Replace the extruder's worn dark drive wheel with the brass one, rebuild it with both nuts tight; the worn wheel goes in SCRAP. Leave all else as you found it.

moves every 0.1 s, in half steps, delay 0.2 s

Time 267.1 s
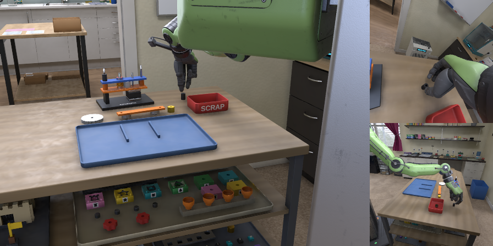C521 R494584561500600500529500596025t515527624i524567626m507567625r490540566e529531475

R500498500
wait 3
R500508500500498500500
R500518500500496500500
R499526498500494500500
R500528500500494500500t500504500i500495500m500496500
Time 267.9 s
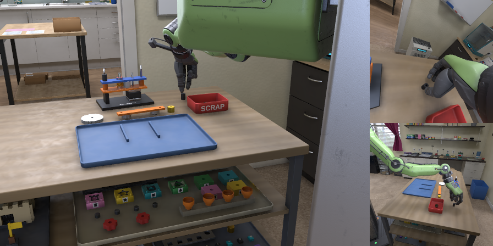C521 R495585561500600500529500596025t515527624i524567626m507567625r490540566e529531475

R500524500500494500500t500505500i500494500m500495500
R500514500i500494500
R499506498500498500500t500504500i500494500m500495500
Rt500503500i500494500m500495500
R500500500t500503500i500493499m500495500
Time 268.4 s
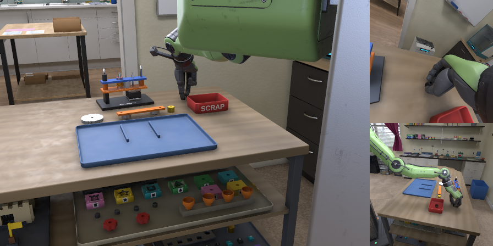C521 R495591561500600500524500597014t515532624i524560626m507561625r490540566e528532474

Rt500504500i500493499m500495500
Rt500499500i499499499m500495500
Rm500497500
Rt501506498i499497499m499499499
R500498500t501512497i499495499m499499498r500500497
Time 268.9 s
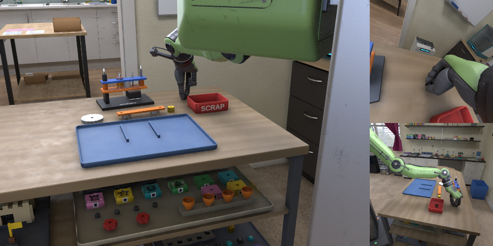C521 R495591561500600500524500597008t515532625i524555625m507555626r490540566e528532474

R500488500500502500500
R500474500500506500500t500509498i499494498m500497498r500500497
R499454498500508500500t500507498r500500497
R490438497500508500500
R468430494500500500500r500500497
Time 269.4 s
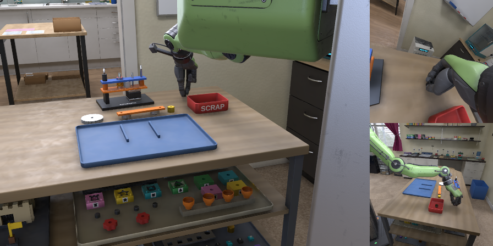C521 R494585561500600500528500596006t514535624i525555626m506556625r490541562e529532475

R444426489500488500500
R429428486500478500500t502508498r500501497
R424432485500474500500
R422440486500472500500
R422448486500472500500r500501499
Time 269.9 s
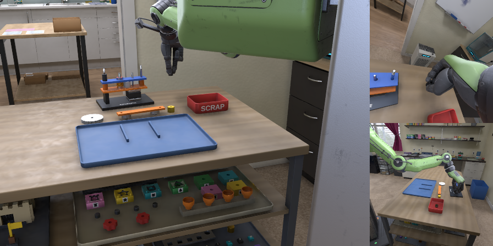C521 R482568559500600501518499598006t514534624i525555626m506556625r490541558e525529476

R425462486500472500500
R430476487500474500500
R451496492500482500500
R472510496500490500500
R488512497
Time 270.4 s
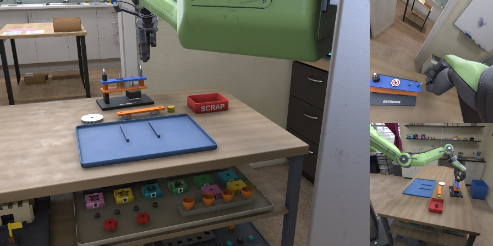C521 R462557555500600500491500600006t515534624i525555626m506556625r490542557e512525475

R497504500500498500500
R500500500
hold
hold
hold
hold
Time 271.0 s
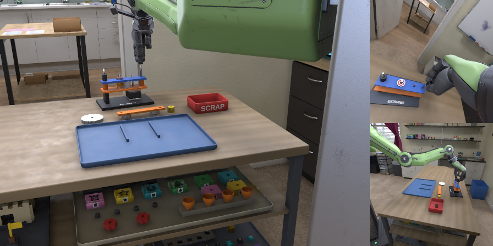C521 R460559554500600500489500599006t515534624i525555626m506556625r490542557e511525475

R501502502501514512500
R502504503502524519500
R504504505502518513500
R502502503
R501504502
R501506502
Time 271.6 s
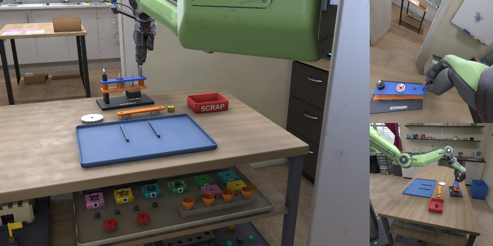C521 R460560555491600502501498600006t515534624i525555626m506556625r490542557e513526475

hold
R500504500
R499504498
R499504498500500500500
hold
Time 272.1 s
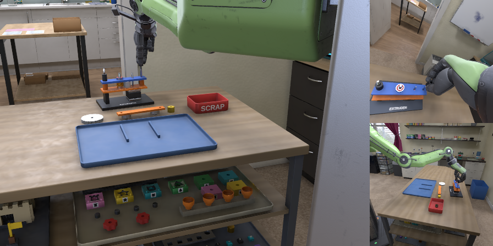C521 R460561556491600502501498600006t515534624i525555626m506556625r490542557e513527475

hold
hold
R499508498
R499518498
R500522500500498500500
R500524500
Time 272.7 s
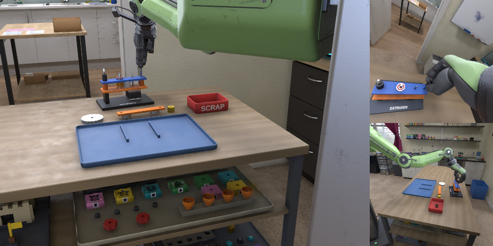C521 R460563555491600502501498600006t515534624i525555626m506556625r490542557e513527474

R500524500501498502500
R500522500t501506498i498496498m500498499
R502518499t500502500i499499500m500499500
R502512499t500499500i500501500m500501500
R500506500500498500500t500498500i501502500m500502500
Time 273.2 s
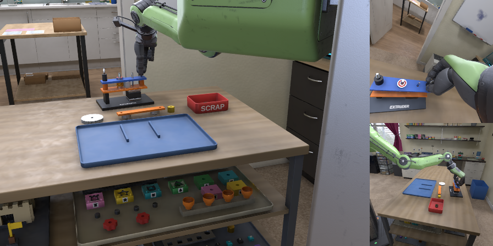C521 R460569556490600502500498600007t515534624i524555626m506556625r490542557e513529473

Rt500497500i500503500m500504500
R500500500500500500500t500496500i500504500m500505500
Rt500496500i500507500m500506500r500499504
Rt501499500i500506500r500498506
R499498498i499504500r500498506
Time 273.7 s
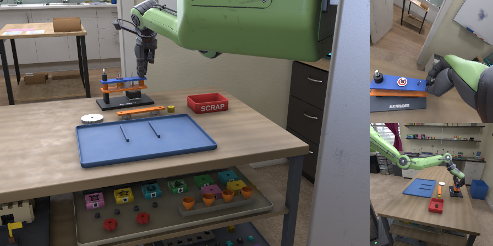C521 R460570556490600502499498600017t514529625i525560626m506561625r490542558e513529473

Rr500499505
hold
R500498500r500500502
R500486500
R500470500500502500500r500500501
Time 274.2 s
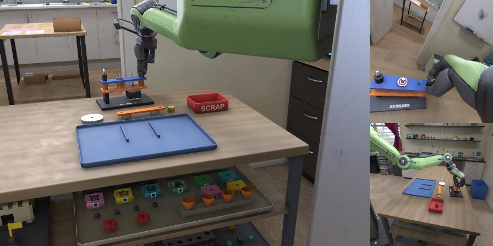C521 R460570555490600502499498600020t515530625i524564626m506564625r490540565e513529473

R502454499500504500500
R505446494500506500500t500496500i500504500m500504501
R524462475499510498500t500495500i500505500m500505501
R544494452498512494500m500504500
R556524438498514494500
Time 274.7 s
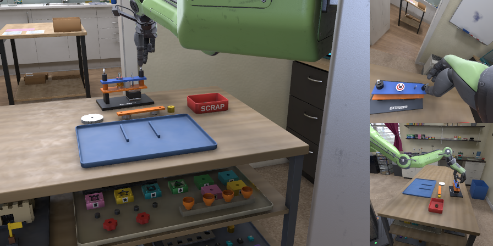C521 R463559553491600503504498600026t515527625i524567626m506567626r490540566e516529474

R561544434498516494500
R561558434497514492500
R558564437495510494500
R549566446496506495500
R539562456496504495500
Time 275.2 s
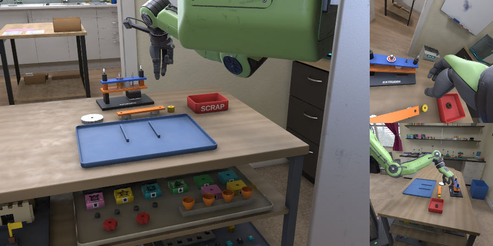C521 R479571536497600502517499599029t515525625i524569626m506568625r490540566e534541466

R526548471498500497500
R511532484499496498500
R502516493
hold
hold
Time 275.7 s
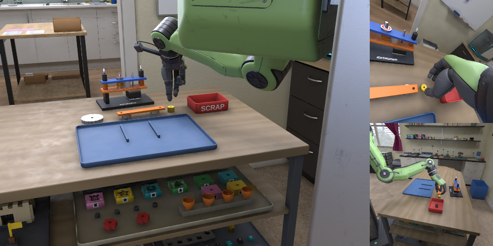C521 R486582529500600500517500599029t515525625i524569626m506568625r490540566e542546461

hold
hold
R500512500500498500500
R500524500500494500500
R500534500499492498500
R500538500500490500500t500506500i500495500m500496500
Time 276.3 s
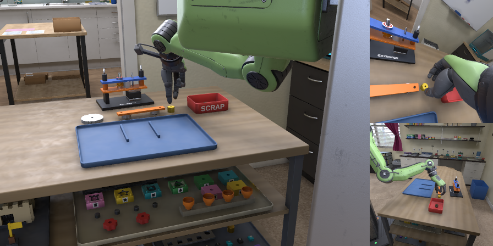C521 R485584529500600500515500599029t515525625i524569626m506569625r490540566e542546461

R500530500500492500500t500507500i500494500m500495500
R500520500500496500500i500494500m500495500
Rt500505500i500493500m500495500
Rt500505500i500494500m500495500
Rt500500499i500499499m500495500
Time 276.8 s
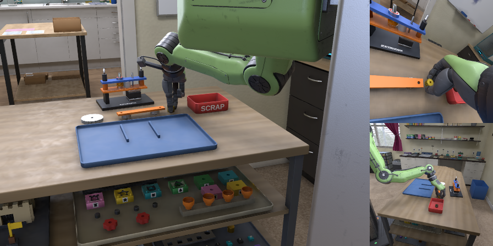C521 R485592529500600500509500600017t515531625i524563626m506563625r490540566e543547459

Rt500500499m500495500
Rt501505499i499495499m500499500
Rt501510498i499493499m500499499r500500499
Rt501511498r500500497
Rt501511497i499493498m500498498
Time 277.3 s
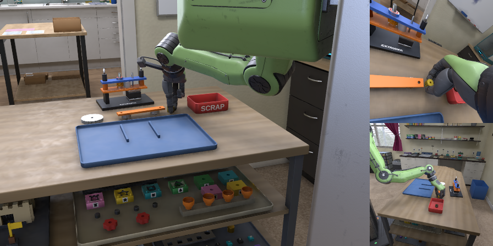C521 R485592529500600500509500600014t515531625i524561626m506559626r490540566e543547459

R500490500500502500500m500497498r500500497
R500476500500506500500r500500497
R499456498500510500500i499492498
R496442501500512500500r500500497
R482436513500506500500
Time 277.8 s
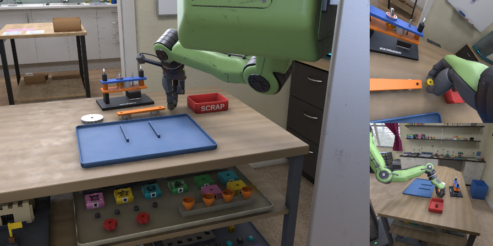C521 R485587529500600500513500599012t514533624i524561626m507559625r490540561e542546460

R465434526500496500500r500501497
R448436537499488498500
R440438543499482498500
R434440545500478500500t503509498i498492497m500498500r500501499
R430444547501476502500
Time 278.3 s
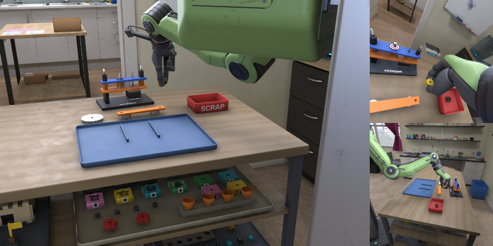C521 R475569537500600499508501600012t514533624i525561626m507559625r490541558e529540467

R430452550501474502500t503510497r500501499
R432464549501474502500t503512497i498491497m499497499r500501499
R443484540501478502500t503513496
R457502530501484502500i498490497
R476518515500490500500
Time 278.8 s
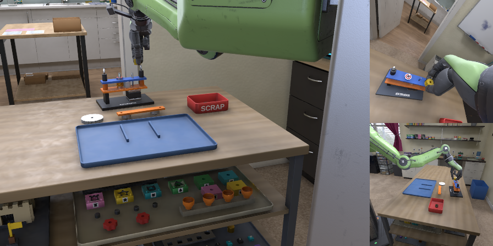C521 R456558549500600500485500599012t514533624i525560626m506558625r490543556e510527473

R494526505
R500524500501498502500
R499518498
R499512498t504512497i497489496
R500508500
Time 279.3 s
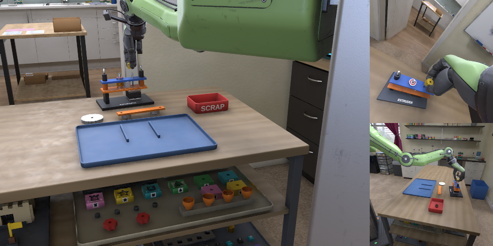C521 R453563552500600500480500598012t514533624i525561626m506558625r490543556e507526473

R500504500
hold
hold
hold
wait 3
R504500502
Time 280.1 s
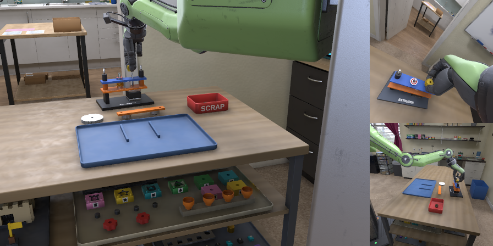C521 R453565551500600500480500598012t515532625i524560626m506558625r490543556e508526473

R505502504
R504504505500500500500
R502506503
R502504503
R502504503
R501504502
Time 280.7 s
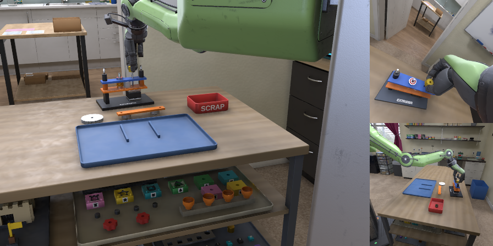C521 R454566552500600500481500598012t515532625i524560626m506558625r490543556e508526473

R499504498t502513496m501499499
R499506498
hold
R502502499
hold
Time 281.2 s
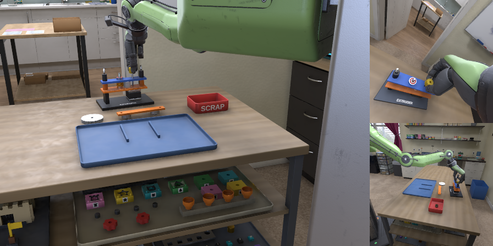C521 R454567553500600500481500598012t515533625i524560626m507558625r490543556e508526473

hold
R500510500
R500518500t502509498i498491498
R500518500t501503499i499497499m500499500
R500512500501498502500t500499500i500501500m500501500
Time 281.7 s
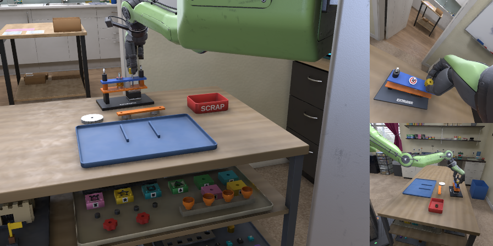C521 R454568553500600500481500598012t514533624i524561626m507559625r490543556e508526473

R502508499t500498500i500502500m500503500
Rt500497500i500503500m500504500
R500500500500500500500t500496500i500504500m500505500
Rt500496500i500505499m500505500r500498504
Rr500499505
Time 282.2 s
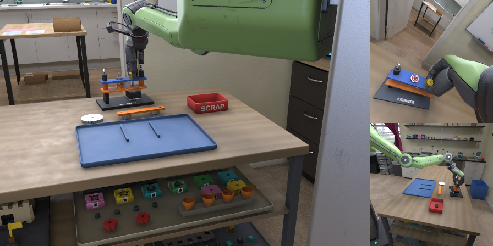C521 R454571553499600501480499598018t514530625i524564626m507562625r490543556e508527472

Ri499501499r500499505
Rt501500500r500499506
Rm500501501
R500496500
R500486500
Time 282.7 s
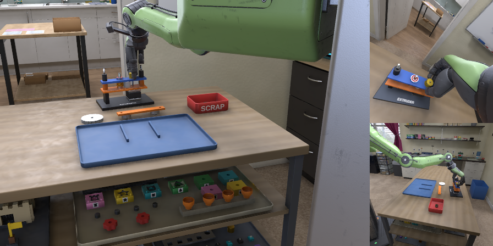C521 R454571553499600501480499598025t515526625i524567625m507566625r490540564e508527472

R500472500500502500500r500500501
R499454498
R497444492500502500500t500496499i500503500m499504499
R480458467500496500500t500488499i500512500m499512499
R463482438500486500500t500480500i500520500m500520500
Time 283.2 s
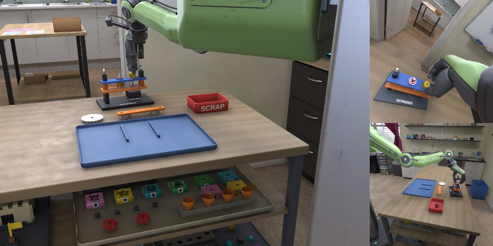C521 R454565553500600501481499598026t515527625i523567625m507567626r490540566e508526473

R452502419499480498500t500480500i500520500m500519500
R447514412499476498500
R446534415500472500500t500494500i500505500
R450554420500472500500m500502500
R452564423500472500500
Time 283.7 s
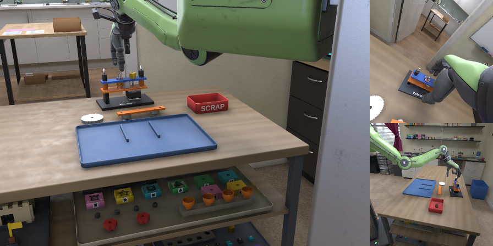C521 R443562534500600501465499594071t515504624i524590625m506590625r490540566e507536464

R454566425500472500500
R457562432499474498500
R463554440500478500500
R476542461500484500500
R487532480500492500500
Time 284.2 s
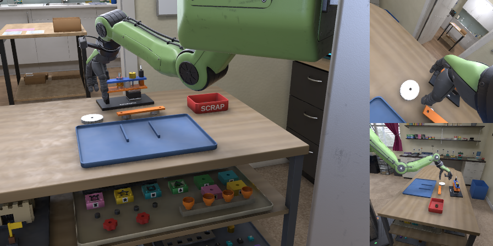C521 R432577516500600500444500583073t515503624i524591625m506591625r490540566e505544453

R494516492
hold
R499500498500500500500
hold
hold
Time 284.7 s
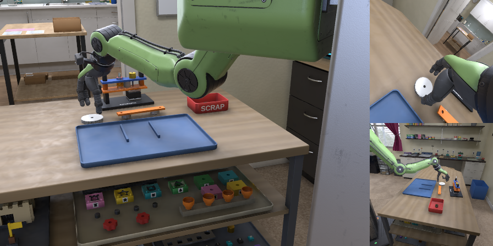C521 R429584510500600500438500578073t515503624i524591625m506591625r490540566e505546449

hold
R500508500
R499520498
R499530498499498498500
R499534498t500504500i500496500m500496500
R500528500t500505500i500495500m500495500
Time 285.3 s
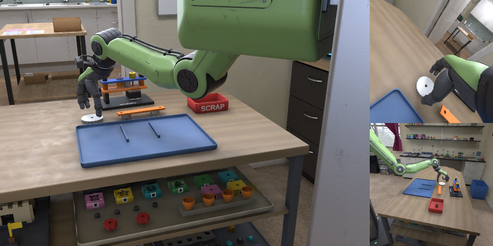C521 R429587510500600500437500578073t515503624i524591625m506591625r490540566e504546449

R500518500i500495500m500495500
R500508500t500504500i500495500m500495500
Rt500504500i500495500m500495500
Rt500504500i500495500m500495500
R500502500500500500500t500504500i500495500m500495500
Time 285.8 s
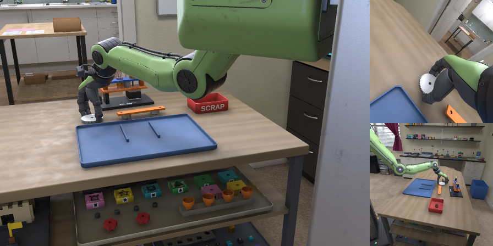C521 R429592510500600500437500577060t515509624i523583625m506584625r490540566e504546448

Rt500499500i501500500m500495500
Rt500501500i500499500m500499500
Rt500506500i500498500m500499500r500500499
Rt501512499i499495499m500497499r500500497
Rt501513499i499494499m500496499
R499498498m500495499r500500497
R499488498t500512499i500493500m500493499r500500497
